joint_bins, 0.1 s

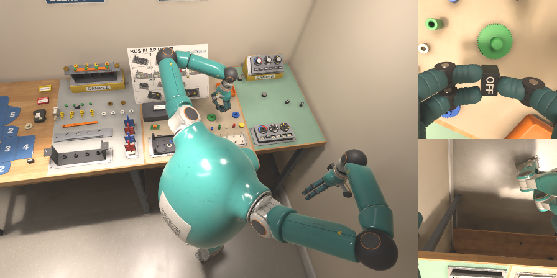R joints 2 132 20 126 -49 75 62, 293 -302 244, 0 0 -100, -93 36 0, 126, tips 0 -75 146, 12 74 147, -12 74 147. L joints 73 90 -70 122 -84 85 142, 341 344 87, -11 7 -99, -5 100 7, 12, tips 0 17 130, 12 -12 130, -12 -12 130. Torso joints 485. Base. Camera -387 -287 1217, 41 37 -83, 76 -65 8

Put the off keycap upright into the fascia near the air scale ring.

126 128 128 126 128 127 126 255 128 128 128 128 128 128 128 128 128 128 126 128 127 128 129 128 0 128 128 128 128 128 128 128 128 128 128 129 127 127
